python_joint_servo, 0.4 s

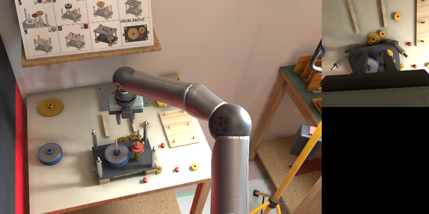R joints 21 47 55 82 -44 66 45, 640 120 156, 12 0 -99, -9 -100 -1, 34. Torso joints 532. Base. Camera -130 247 1100, 63 -21 -74, -25 -97 6
arm.servo_j([0.370, 0.819, 0.964, 1.440, -0.768, 1.152, 0.789])
arm.gripper.move(0.034)
torso.move(0.532)
base.move(0.000, 0.000, 0.000)

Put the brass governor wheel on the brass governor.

arm.servo_j([0.256, 1.063, 0.899, 1.185, -0.726, 1.317, 0.757])
